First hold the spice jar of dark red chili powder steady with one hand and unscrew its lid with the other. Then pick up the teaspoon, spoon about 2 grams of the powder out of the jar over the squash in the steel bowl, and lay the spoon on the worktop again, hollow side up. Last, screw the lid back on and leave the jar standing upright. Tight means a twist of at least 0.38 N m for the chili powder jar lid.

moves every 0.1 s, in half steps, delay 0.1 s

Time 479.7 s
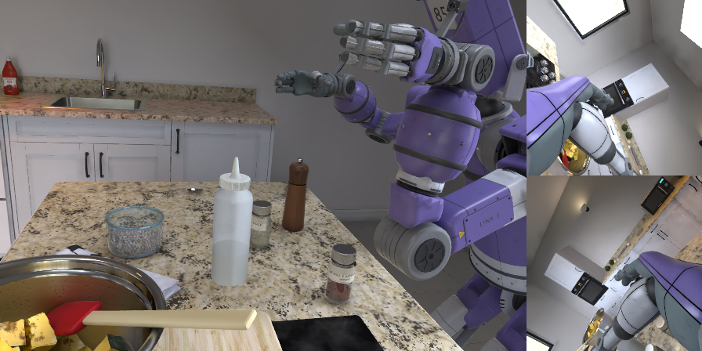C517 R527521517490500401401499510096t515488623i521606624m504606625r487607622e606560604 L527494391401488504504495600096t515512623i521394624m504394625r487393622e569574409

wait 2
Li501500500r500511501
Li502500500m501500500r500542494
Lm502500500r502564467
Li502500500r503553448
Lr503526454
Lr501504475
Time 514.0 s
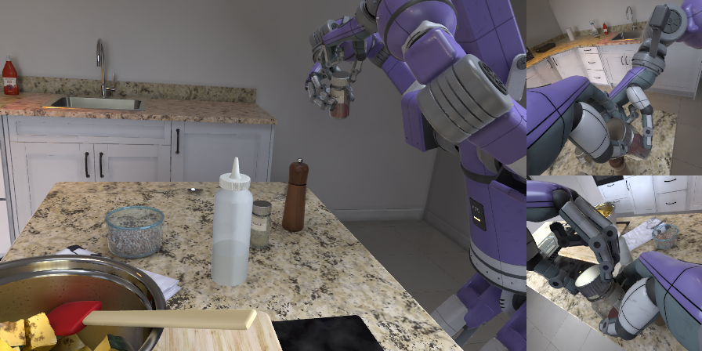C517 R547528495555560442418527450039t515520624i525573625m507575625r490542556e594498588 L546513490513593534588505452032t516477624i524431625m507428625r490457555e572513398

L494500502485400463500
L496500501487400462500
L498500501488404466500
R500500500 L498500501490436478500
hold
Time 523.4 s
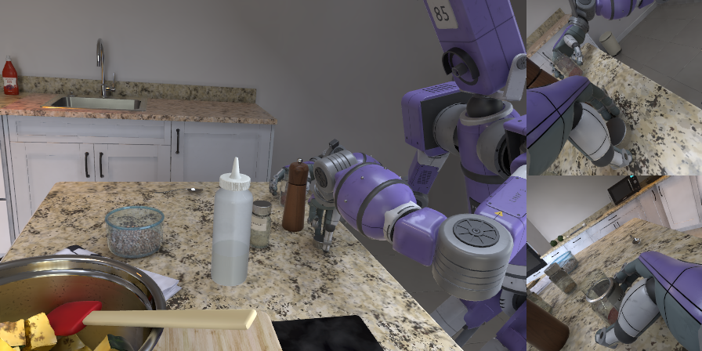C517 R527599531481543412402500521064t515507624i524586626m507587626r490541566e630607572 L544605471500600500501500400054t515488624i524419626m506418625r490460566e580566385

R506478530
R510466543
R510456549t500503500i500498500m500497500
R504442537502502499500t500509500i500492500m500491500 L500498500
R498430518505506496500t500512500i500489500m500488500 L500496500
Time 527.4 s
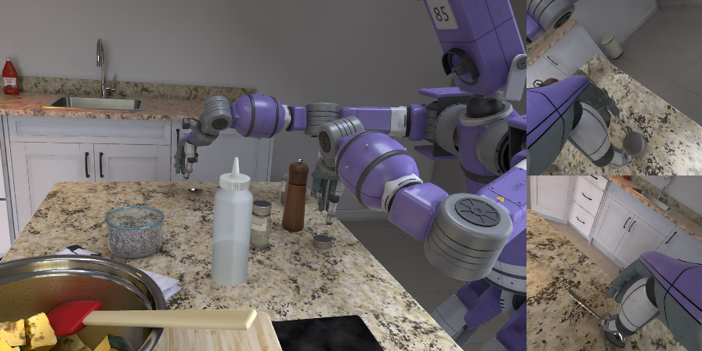C517 R451594539486599496447496585026t515526624i524567626m507568625r490541566e545548538 L544588471500600500501500400054t515488624i524419626m506418625r490460566e577558385

R493534498
R496518499
hold
R500502500
hold
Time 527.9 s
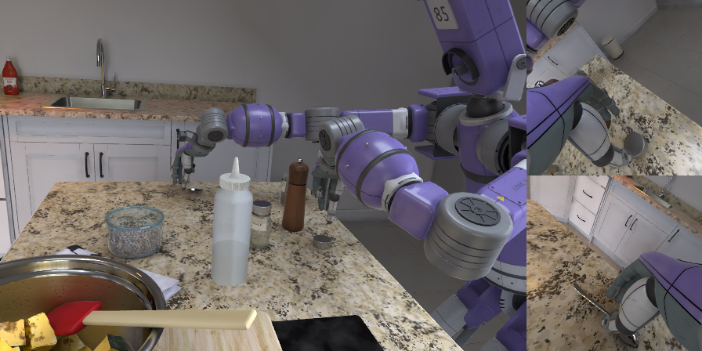C517 R449600539486599496447495585026t515526624i524567626m507568625r490541566e544550533 L544587471500600500501500400054t515488624i524419626m506418625r490460566e577558385

R500502500t500503500i500497500m500498501
R500508500500502500500t500504499i499497499m500499500
R500516500t501513497i499493498m499495498r500500498
R498520501501502502500t500501500i500499500m500499500r500499500
R497520499t500507498i500496499m500496499r500500499e499500465
R500514500t499495501i500502501m500500501r500500501
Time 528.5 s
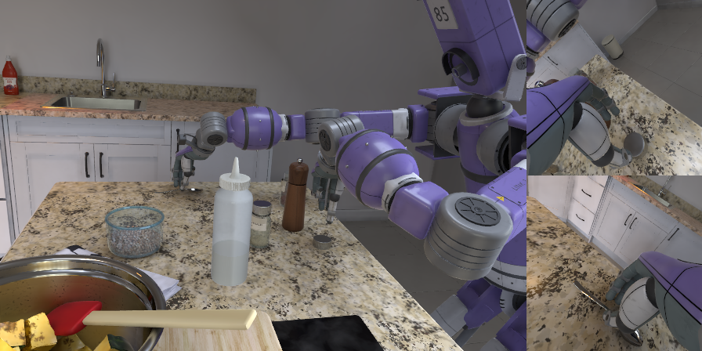C517 R449603539485599497448495585014t516534623i523562624m506564624r490540565e544551530 L544587471500600500501500400054t515488624i524419626m506418625r490460566e577558385

hold
R501502502i500503501 L500500500
hold
Rt500499501
hold
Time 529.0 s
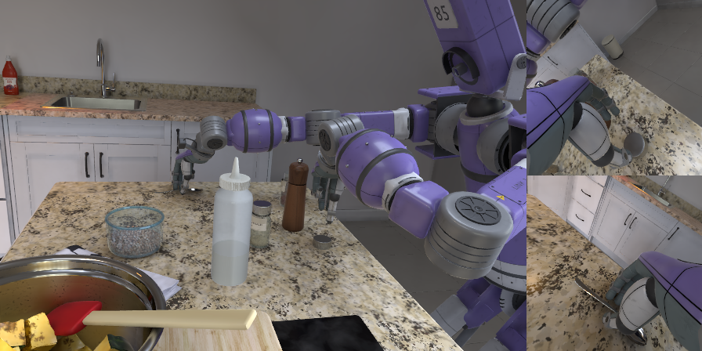C517 R449605539485599497448495585019t515530624i523564625m506564625r490540566e544551528 L544587471500600500501500400054t515488624i524419626m506418625r490460566e577558385

R500502500t500502500i500497500m500498500
Rt500505500i500495500m500496500
Rt500506500i500495500m500496500
Ri500495500m500496500
Rt500505500i500495500m500496500
Rt500505500i500495500m500496500
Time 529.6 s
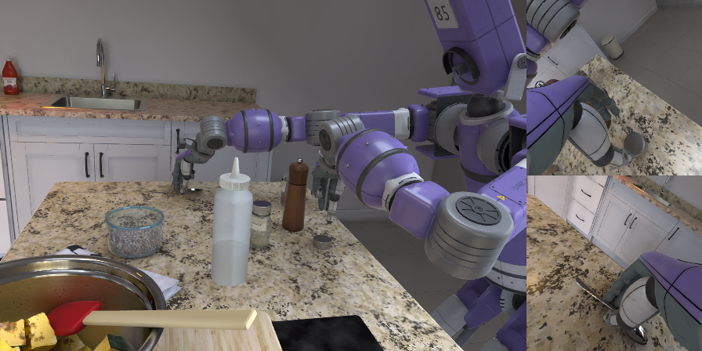C517 R449605538485599497448495585011t515534625i523559626m506560625r490540566e544551528 L544587471500600500501500400054t515488624i524419626m506418625r490460566e577558385

Rt500506500i500494500m500495500
Rt500501499i500499499m500495500
Ri500500499m500495500
Rt501507498i499495498m500500499
R500504500t501514497i499492499m500498499r500500499
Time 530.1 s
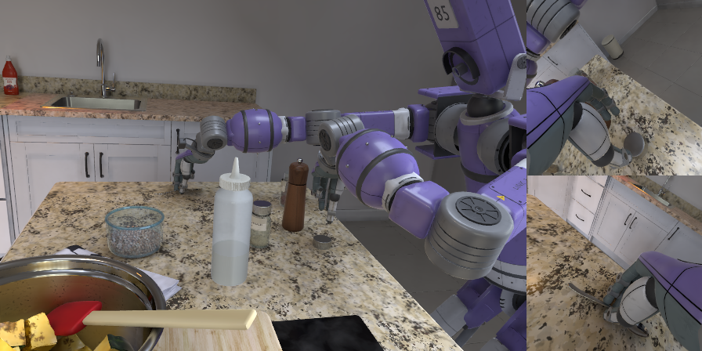C517 R449605539485599497448495585004t515536625i524556625m506553625r490540566e544551528 L544587471500600500501500400054t515488624i524419626m506418625r490460566e577558385

Rt502519494i498489497m500496497r500500497
R500502500t502520493i498489496m499493496
Rt502517494m499492496r500500497
Ri497490496r500500497
hold
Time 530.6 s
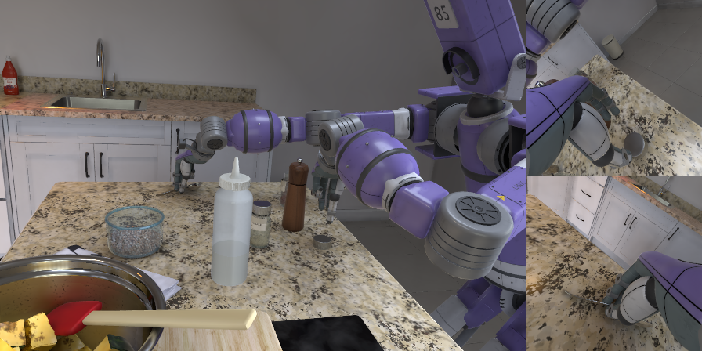C517 R449605539485599497448495585000t514542624i525553626m506554624r490540563e545551528 L544587471500600500501500400054t515488624i524419626m506418625r490460566e577558385

Rr500500497
hold
Rr500501497
R500500500
R502490499
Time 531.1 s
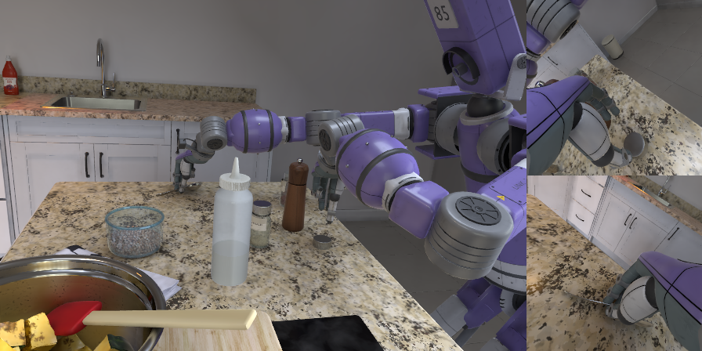C517 R449605539485599497448495585000t514542624i524553626m506554625r490541558e545551528 L544587471500600500501500400054t515488624i524419626m506418625r490460566e577558385

R504476501t503514495r500501498
R509462501t503511496i498490496m500493496
R513456500t502509497i498491496m500495497
R525450498r500501499
R535446499i498492497
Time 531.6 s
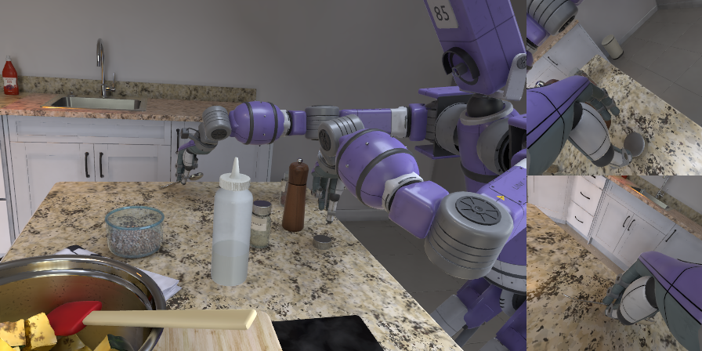C517 R451597538485599497448495585000t515541624i524553626m506553624r490542556e545550538 L544587471500600500501500400054t515488624i524419626m506418625r490460566e577558385

R542442498t502511496i498492497m499494497
R542444498t503512496i498491497
R533456497t503514495i497490496m499493497
R522470497
R510486499t503512496i497491496m500494497
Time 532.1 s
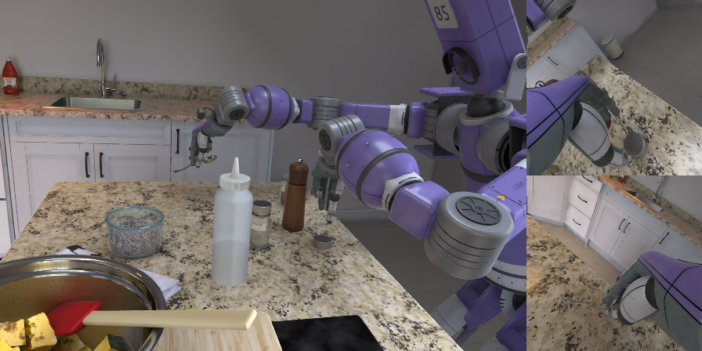C517 R461584538484599497448494585000t514541624i524552626m506553624r490543555e548546554 L544587471500600500501500400054t515488624i524419626m506418625r490460566e577558385

Rt503509497i498492497m500496498
R500500500
hold
R502498499 L502498499t500497500i500503500m500503500
R504486501496496499500 L505490496501504504500t500492500i500508500m500508500
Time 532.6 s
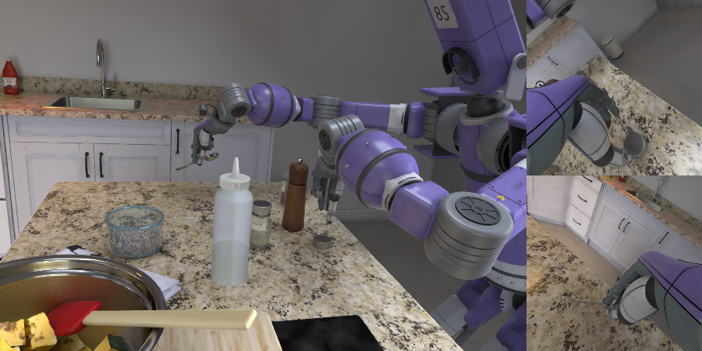C517 R462583538485599497448495585000t515541624i524552626m506552624r490543555e548545555 L544587471500600500501500400054t515488624i524419626m506418625r490460566e577558385

R509470501490490501500 L509478490503510509500t499488500i500512500m500512500
R515446501481482506500 L517462482505516515500t499489500i500511500m500511500
R522426503475476508500 L523448473509520520500t500495499i500503499m500502499
R527410504471472508500t502510497i497491496 L528434469511526526500t502482495i499509497m500508497r500500498
R528408503469470508500t503512496i497490496m500495498 L531428466512530530500t500498500i500502500m500502500r500500501
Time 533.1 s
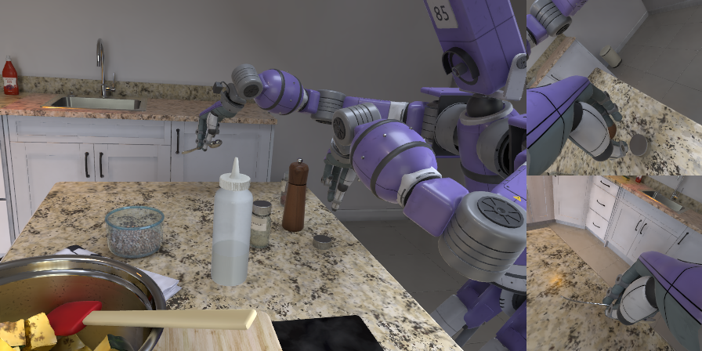C517 R465570537482596480436504577000t515541624i524552626m506552624r490543555e552542564 L548578467488599507488505401030t515475624i524431625m506430625r490460566e581556380

R528408503467468509500t503510497i497491496m500496498 L532424464513534532500t501493499i499505500m500505500r500500499e538476462
R530412500465468510500t503512496i498491496m500496498 L530424469513534532500t501484495i499509498m499509498r500499498
R533420497467468507500t503510496i498492496m500497498 L525428475513532532500t499504501i500498501m500499501r500500501
R535422497467468507500 L521430480513532532500t499508502i501496501
R536434494467468509500t503511496i498492496 L515436489512532530500
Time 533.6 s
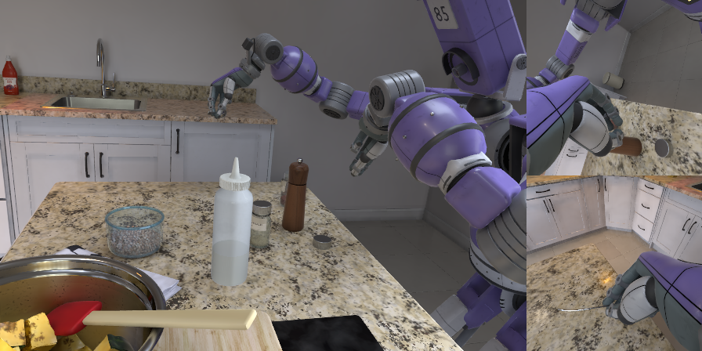C517 R474546536485584448417517552000t514542624i524550625m506552624r490543555e560538578 L554557459464590526457509410011t516463622i523437624m506437624r490460565e590551371

R539440491467468509500t503509497i498492497 L511438494512532530500
R539450489469470508500t503511496 L506446500512530528500
R536458488473474507500t504513496i497491496m499495498 L504456505510524524500
R532468487477478506500t504514495 L500466506508520518500e491496505
R528478488480482505500t504511496m500496498 L499472509506516517500
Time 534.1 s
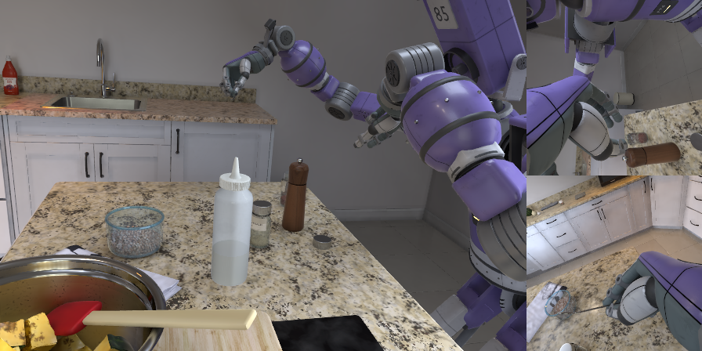C517 R484531532496566425405520523000t514542624i523550625m506552624r490543555e566540585 L556542459452575546434504425025t515473624i524433625m506433625r490460566e589550371

R533480485477480506500t504508498i498492497m500498499 L496468512506518519500
R542478481473474507500 L496462518510524522500
R550478479471470508500t504509497 L490458527511528526500
R554482473469468508500t504511496i497491496m500496498 L486456534512530530500
R557490470467470509500t504513495 L481456543513530532500
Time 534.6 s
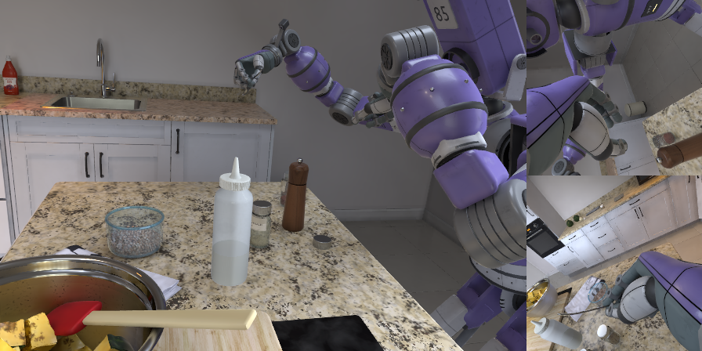C517 R495525527510547412401516497000t514542624i524550625m506552624r490543555e571544589 L554532465450561562420494441025t515473624i524433625m506433625r490460566e584550376

R562496464467468507500t504513495i497490495m500495497 L477458550514532533500
R567502462467466507500t504514495 L473460556514532533500e452492557
R569508460467468509500 L468462562513532532500e452488563
R568512458467468509500i498490496 L466466567513532532500e452488569
R570516457467468509500 L464468569513530532500e455486572
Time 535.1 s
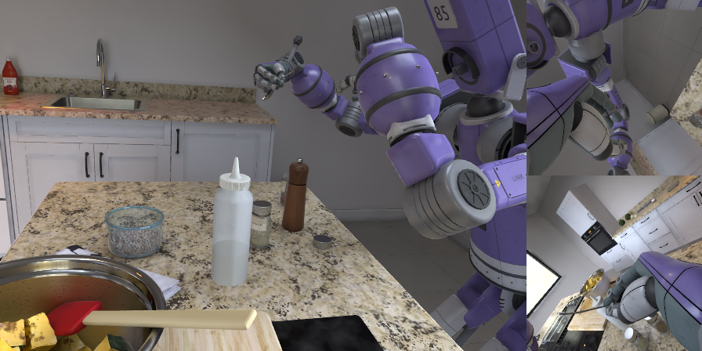C517 R514524516533522408406502466000t514543624i523550625m506551624r490543555e578554593 L548520480458538582410475465025t515473624i524433625m506433625r490460566e571548391

R566516458469470508500 L466470562512526528500
R559512463473474507500 L473474551510522524500
R545510470480478505500 L481482536508516518500
R529508480486486503500t503510496i497491496m499496498 L487490523506510511500
R514504491t503508497i498493497m500497499 L493494511502504506500
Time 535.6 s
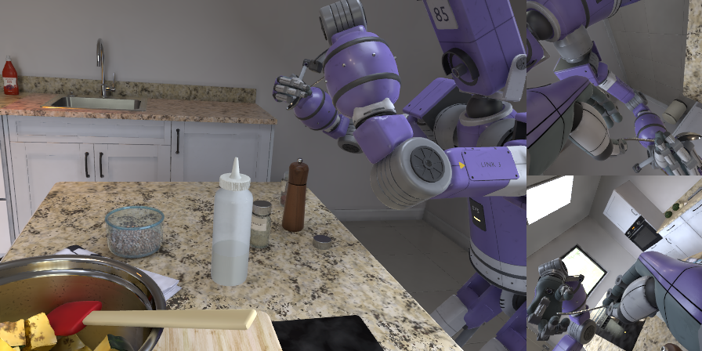C517 R529526507553504415417485447000t514543624i523549625m506551624r490543555e580567591 L541513495470522593411458481025t515473624i524433625m506433625r490460566e562544408

R505502496498496501500
L502500499500500500500
Rt502507498i499495498m500498499
R498500501
Rt502509497 L501502502502502506500
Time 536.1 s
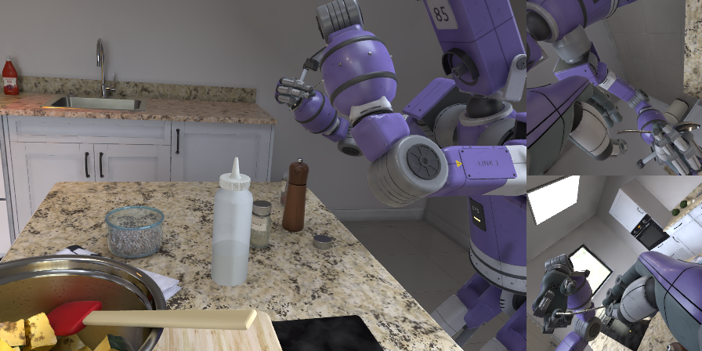C517 R530526506555502417418484445000t514542624i524549625m507551624r490543555e580570589 L541513496471521593412457482025t515473624i524433625m506433625r490460566e561544409

Rt502510497i498494498m499497499 L499506503505504513500
Rt502507498i498495498m499498499 L499510504505508521500
Rt502505498i498496498m500499499 L500512506507510527500
Rr500500501 L501514510508512531500
Rt502506498 L501514510508512531500
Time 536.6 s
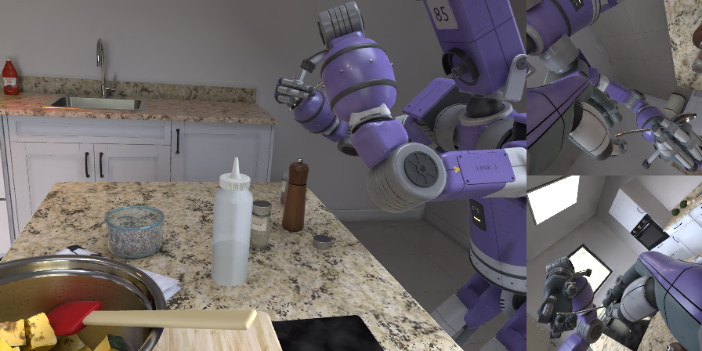C517 R530526506555502417418484445000t514542624i523550625m506552624r490543555e580570589 L541515497474511596419443485025t515473624i524433625m506433625r490460566e561547410

L501512510508512529500e502514499
L499512511506510525500t500497500i500503500m500503500
L497508516504506518500t500496499i499502499m500502499r500500499
L496504525503504509500t501486497i499507499m500507498r500500497
L495502529501502504500t500498500i500501500m500501500r500500499
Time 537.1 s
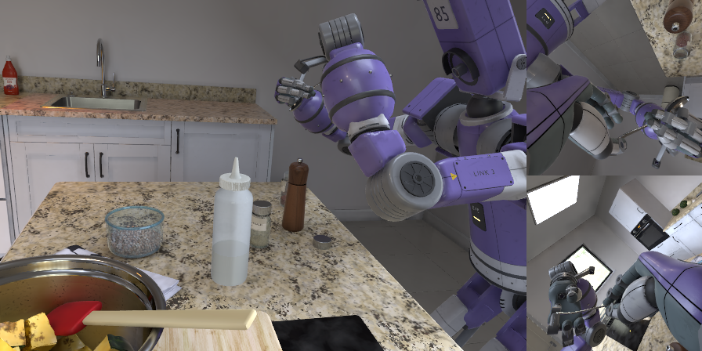C517 R530526506555502417418484445000t514542624i523550625m507552624r490543556e580570589 L541517501482500598432427487020t515471624i523435625m506435625r490460566e561551411

L496502525t501491498i500505499m500505499r500500499
L496500514t499506502i500498501m500498501r500500502
hold
L500500500i500497501r500500501
hold
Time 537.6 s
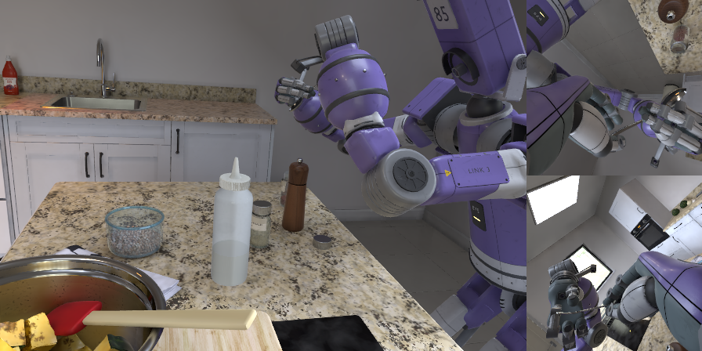C517 R530526506555502417418484445000t514542624i523550625m507552624r490543556e580570589 L540517505482500598433427488017t515469624i523437625m506437625r490460566e560551414

Lt500497500i500503500m500502500
Lt500494500i500505500m500504500
Li500505500m500505500
Lt500495500i500505500m500505500
Lt500495500i500505500m500505500
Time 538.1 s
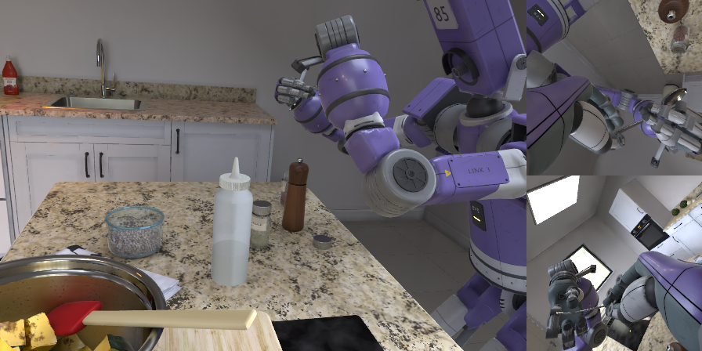C517 R530526506555502417418484445000t514542624i523550625m507552624r490543556e580570589 L540517505482500598433427488009t515465625i523441626m506440625r490460566e560551414

Lt500495500i500506500m500505500
Lt500495500i500506500m500505500
Lt500495500i500505500m500505500
Rt501507498i499495498m499497499 Lt500497499i500502499m500500499
Rt501509497i499494498 Lt501493497i499503498m500501498r500500499
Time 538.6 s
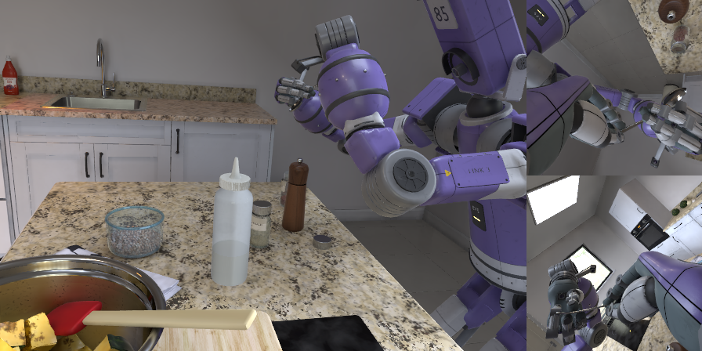C517 R530526506555502417418484445000t514542624i523550625m507552624r490543556e580570589 L540517505482500598433427488000t515460625i524447626m507447626r490460566e560551414

Ri498493498m499496499 Lt501488495i499505497m499503497r500500497
Rt502509497 Lt501489496
Rt502505498i499496498m500499499 Lt501491497r500500497
Rt502506498i499495498m500498499 Li498506498m500504499r500500497
Rt502508498
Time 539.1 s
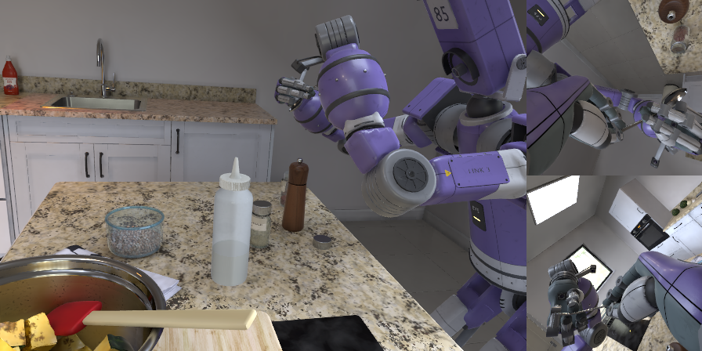C517 R530526506555502417418484445000t514542624i523549625m506552624r490543556e580570589 L540517505482500598433427488000t515458624i524446625m506446624r490460563e560551414

Rt502505499i499496499m500499500 Lr500500497
Ri499496498
Rt501504498i499496498 Lr500499497
Rt500502499i499499499
Rt500499500i500501500m500500499
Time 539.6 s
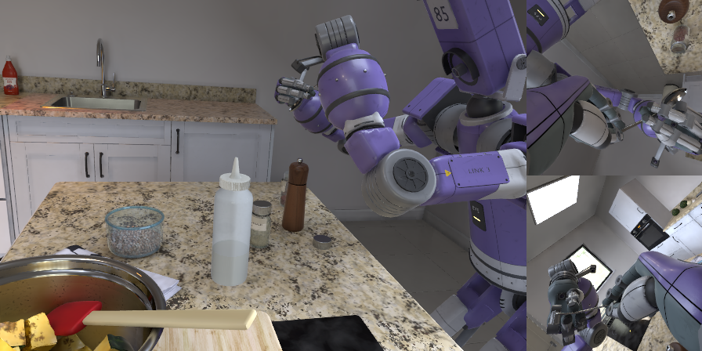C517 R530526506555502417418484445000t514542624i524550625m506552625r490543556e580570589 L540517505482500598433427488000t515459624i524447626m506446625r490459558e560551414

Rt500499500i500501500m500501500 Lr500499498
Rt500498500i500502500m500503500
Rt500497500i500503500m500503500
Rt500494500i500508500m500506500r500499501 Lr500499499
Rt501489500i500513500m500512500r500498505
Rt501485500i500517500m500516501r500499505
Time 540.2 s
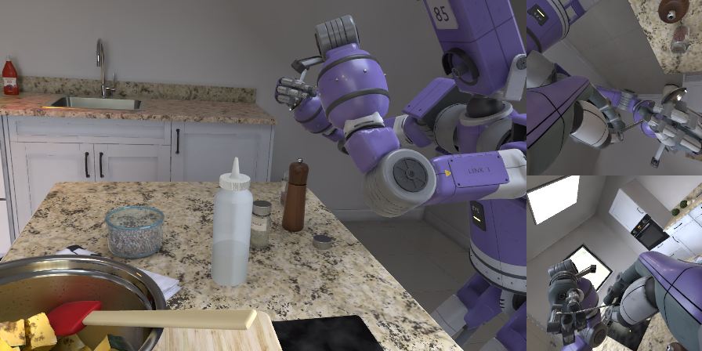C517 R530526506555502417418484445004t514537624i524556625m506557624r490543557e580570589 L540517505482500598433427488000t515459624i524447626m506446625r490458556e560551414

Rt501486500i500514500m500514501r500499505
Rr500499505
Rr500499504
Rr500499503
hold
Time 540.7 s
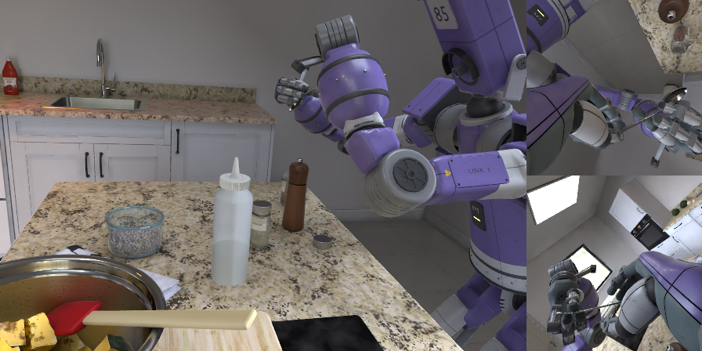C517 R530526506555502417418484445035t515522624i524572625m506573625r490540565e580570589 L540517505482500598433427488000t515459624i524447626m506446625r490457556e560551414

Rr500500501
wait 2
R492500513
R481500530
R473502545500502500500
R470506555502504499500t500496500i500504500m501503500
R479524562506510500500t500491500i500509500m501509500
